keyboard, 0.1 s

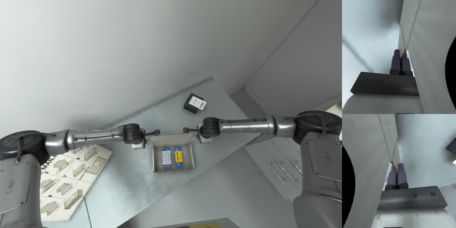R 168 708 173, -7 100 0, -10 -1 99, 2. L -158 709 145, 7 100 1, 8 1 -100, 2. Base. Head -6 66. Camera 911, 0 91 41, 100 0 0

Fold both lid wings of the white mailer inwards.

-
